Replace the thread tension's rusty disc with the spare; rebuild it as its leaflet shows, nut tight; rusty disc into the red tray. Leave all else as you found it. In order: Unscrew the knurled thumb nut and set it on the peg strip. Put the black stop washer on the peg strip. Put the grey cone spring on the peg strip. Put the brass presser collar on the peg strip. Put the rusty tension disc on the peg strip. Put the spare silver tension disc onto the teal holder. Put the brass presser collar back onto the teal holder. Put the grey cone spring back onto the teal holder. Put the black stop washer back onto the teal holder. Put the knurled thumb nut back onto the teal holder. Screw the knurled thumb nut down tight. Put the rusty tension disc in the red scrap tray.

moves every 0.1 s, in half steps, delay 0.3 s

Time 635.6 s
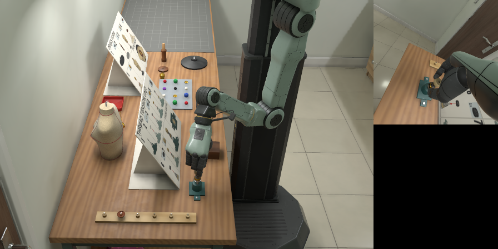C538 R517766533500600499470499405017t521533649i522587651m508553589r487548580e587752598

R521500464i500499500
R540500472i500501500
R542500479
R530500497t512505500i500501500
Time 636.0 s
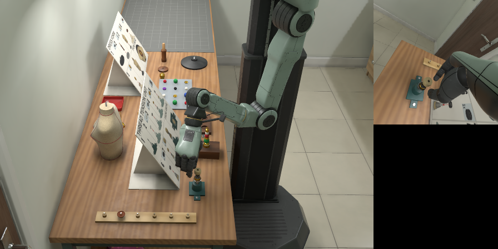C538 R509766530501600500468500405015t520532649i520579650m508552589r487548580e580750595

R508500520t518508501
R494500525500500500500t513510499
R492500514
R494500505t498500500
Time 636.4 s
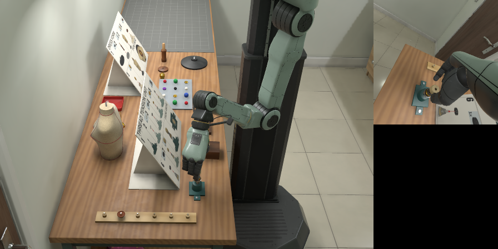C538 R515766527500600500469500405022t513525649i520580650m508553589r487548580e584751596

Rt495498500
Rt495497500
Rt498501500i500497500
Rt499503500i500496500
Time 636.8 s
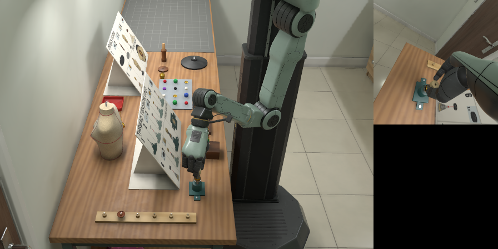C538 R514766530500600500469500405013t524534648i520580650m508553589r487548580e584751596

Ri500495500
Rt500503500i501495500
Rt500499500i500499500
Rt500507498i501491497m500500499r500500498
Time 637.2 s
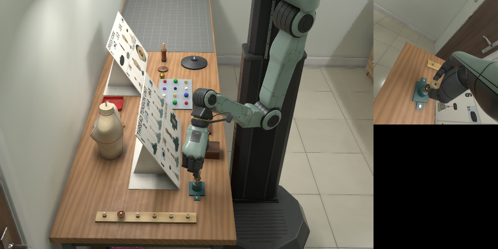C538 R514766530500600500469500405012t520533648i521578650m508553589r487548580e584751596

Rt501516495i502483494m500500496r500500496
Rt502522493i504478492
Rm500500496r500500496
R502500501t502520494m500500496r500500497
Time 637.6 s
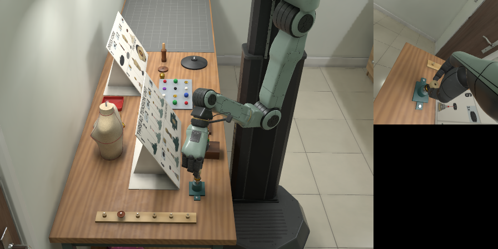C538 R514766530500600500469500405010t520535648i521576650m508553589r487548579e584751596

R502500501500520500500m500500496r500500497
R502500501500550500500m500500496r500501497
R502500501500568500500
R500500500500572500500t505520494m500500496r500501497
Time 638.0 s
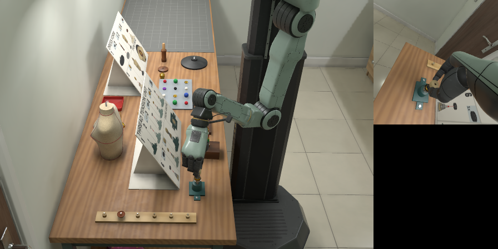C538 R514766530500600500469500405008t520536648i521575650m508553584r487548574e584751597

R499500502502572501500
R499500502500570503500t509520494m500501497r500501497
R499500502500570503500
R500500503500572500500t511520494i502480493r500501498
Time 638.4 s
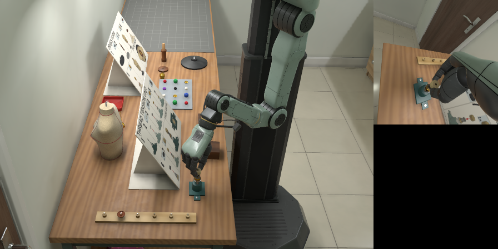C538 R514766530501600500430501428007t515537647i522575650m508553579r487550571e591752599

R500498503500558500500
R500498503502528501500
Rt512520494m500500499r500501500
Rt513521494i501481493
